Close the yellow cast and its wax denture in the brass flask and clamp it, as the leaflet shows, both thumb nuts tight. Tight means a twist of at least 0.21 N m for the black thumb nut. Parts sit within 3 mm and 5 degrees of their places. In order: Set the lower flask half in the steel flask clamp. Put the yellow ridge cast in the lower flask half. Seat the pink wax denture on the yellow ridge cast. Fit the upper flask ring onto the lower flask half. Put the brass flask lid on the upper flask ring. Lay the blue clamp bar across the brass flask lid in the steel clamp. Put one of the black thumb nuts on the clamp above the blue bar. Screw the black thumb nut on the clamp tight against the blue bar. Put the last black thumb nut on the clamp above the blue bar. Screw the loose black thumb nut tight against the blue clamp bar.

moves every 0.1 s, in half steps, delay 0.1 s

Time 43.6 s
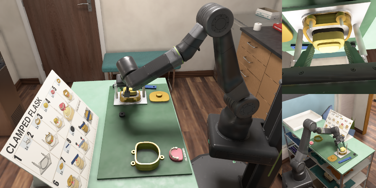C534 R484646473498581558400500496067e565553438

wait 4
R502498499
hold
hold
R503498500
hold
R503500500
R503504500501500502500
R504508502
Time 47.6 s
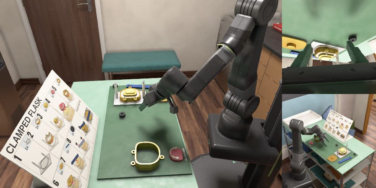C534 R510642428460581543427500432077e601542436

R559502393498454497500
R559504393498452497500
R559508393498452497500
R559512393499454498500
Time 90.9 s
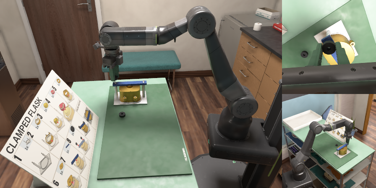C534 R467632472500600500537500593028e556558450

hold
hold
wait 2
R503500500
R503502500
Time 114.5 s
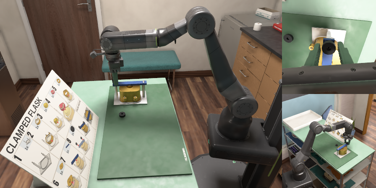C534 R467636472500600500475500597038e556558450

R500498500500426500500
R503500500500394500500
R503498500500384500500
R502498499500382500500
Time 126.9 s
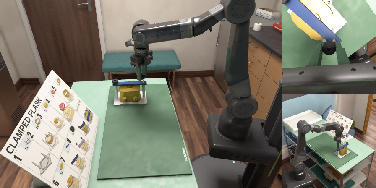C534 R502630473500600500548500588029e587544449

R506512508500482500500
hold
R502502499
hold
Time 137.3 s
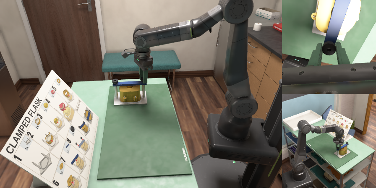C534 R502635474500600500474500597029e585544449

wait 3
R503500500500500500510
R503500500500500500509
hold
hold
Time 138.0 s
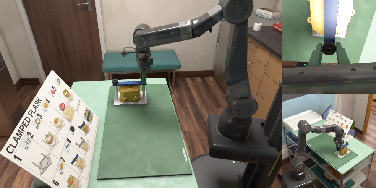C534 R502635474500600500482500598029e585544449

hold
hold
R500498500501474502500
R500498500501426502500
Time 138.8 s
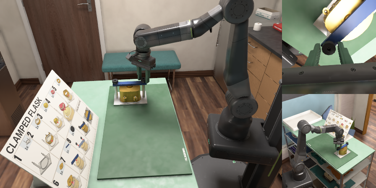C534 R502635474500600500410500545038e586544449

R502498499500382500500
R502498499500382500500
R501498502500382500500
R501500502500384500500
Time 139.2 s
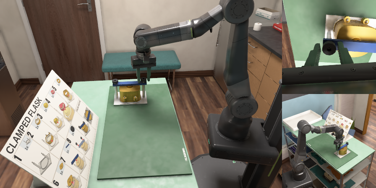C534 R502635474500600500409500457038e586544449

R502500499500384500500
R502500499500382500500
R502498499501382502500
R503498500501382502500
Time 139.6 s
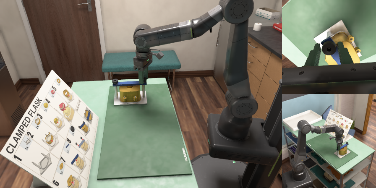C534 R502635474499600500487500401038e586544449

R503498500502382499500
R500500500502384499500
R500500500500384500500
R502498499500382500500
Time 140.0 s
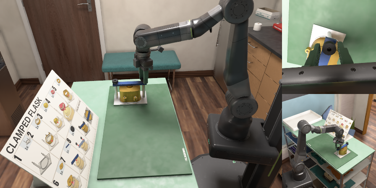C534 R502635474500600500561500420038e585544449

R502498499500382500500
R502498499501382502500
R503500500501384502500
R503500500500384500500
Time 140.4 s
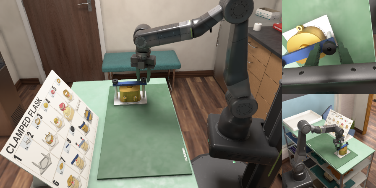C534 R502635474500600500600500509038e586544449

R500498500500390500500
R500498500500404500500
R503500500500432500462
R503500500500468500500
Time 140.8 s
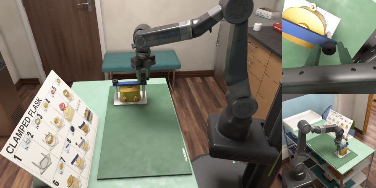C534 R502635474500600500576500565038e585544449

hold
R502498499
hold
hold
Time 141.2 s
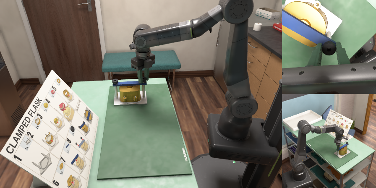C534 R502635474500600500576500565029e585544449

R502498499500528500500
R502498499500574500500
R502498499500606500500
R502498499500616500500
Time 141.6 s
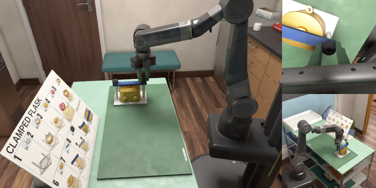C534 R502635474500600500599500512029e585544449

R502498499500618500500
R502498499500618500500
R502498499500618500500
R502498499500618500500
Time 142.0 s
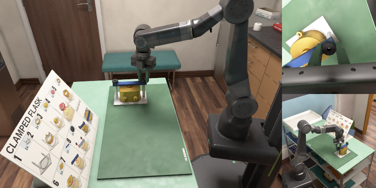C534 R502635474500600500579500438029e585544449

R500498500500616500500
R500498500500616500500
R500498500500618500500
R500500500500618500500
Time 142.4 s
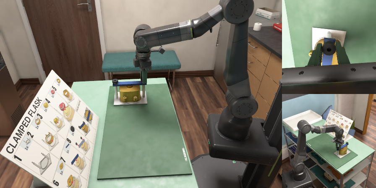C534 R502635474500600500490500400029e585544449

R500500500500618500500
R500500500498618501500
R500500500498618501500
R501500502500618500500
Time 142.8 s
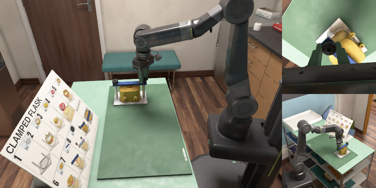C534 R502635474500600500416500445029e585544449

R501500502500618500500
R501500502500616500500
R501500502500616500500
R501500502500618500500
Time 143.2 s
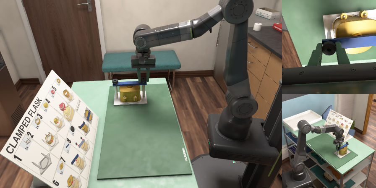C534 R502635474501600500405500531029e585544449

R501500502500618500500
R501500502500618500500
R503500500500610500500
R503500500501596502500
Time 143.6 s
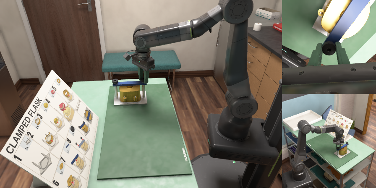C534 R502635474501600500460500592029e585544449

R503500500501568502510
R503500500500532500509
hold
hold
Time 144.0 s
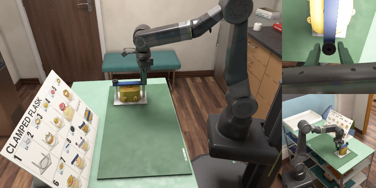C534 R502636474501600500482500598038e585544449

R500498500501472502500
R500498500501426502500
R502498499500394500500
R503498500500384500500
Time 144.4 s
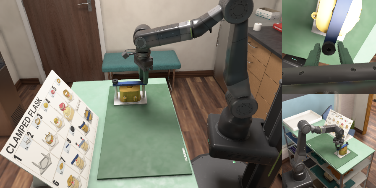C534 R502635474500600500430500572038e585544449

R503498500500382500500
R502498499500382500500
R502500499500382500500
R500500500500382500500
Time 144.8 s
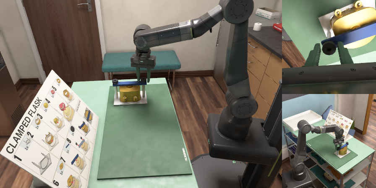C534 R502635474500600500400500501038e585544449

R501498502500382500500
R503498500500384500500
R502500499500384500500
R502500499500382500500
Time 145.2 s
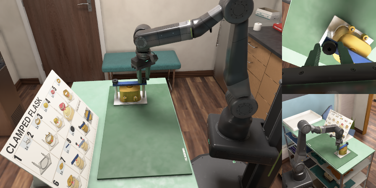C534 R502635474500600500436500423038e585544449

R502498499501382502500
R503498500501382502500
R503498500502382499500
R500500500502384499500
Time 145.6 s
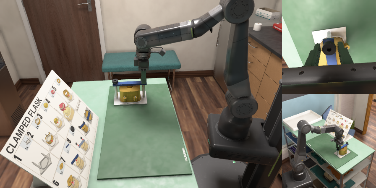C534 R502635474500600500521500402038e586544449

R500500500500384500500
R502498499500382500500
R502498499500382500500
R502500499500384500500
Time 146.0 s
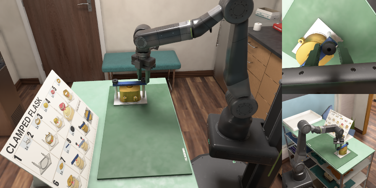C534 R502635474500600500594500465038e585544449

R503500500500384500500
R503498500501382502500
R503498500501390502500
R502498499500404500500
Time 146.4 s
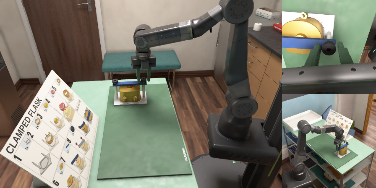C534 R502635474500600500588500547038e586544449

R500500500500432500500
R500500500500470500500
hold
R502498499500500500500
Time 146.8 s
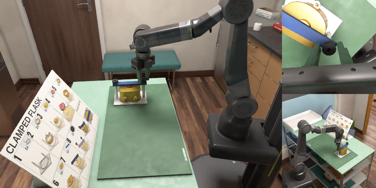C534 R502635474500600500576500565038e585544449

hold
R503498500500500500462
hold
hold
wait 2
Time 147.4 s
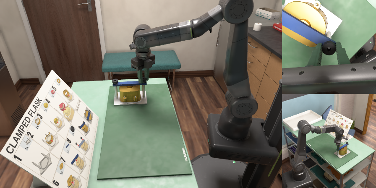C534 R502635474500600500576500565029e585544449

hold
R502500499500526500500
R502500499500574500500
R502500499500606500500
R503500500500616500500
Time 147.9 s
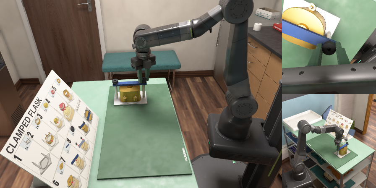C534 R502635474500600500597500523029e585544449

R501500502500618500500
R501500502500618500500
R500500500500618500500
R502500499500618500500
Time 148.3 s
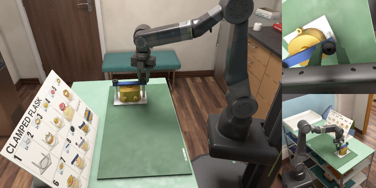C534 R502635474500600500579500438029e585544449

R502500499500616500500
R501500502500616500500
R501500502500618500500
R501500502500618500500
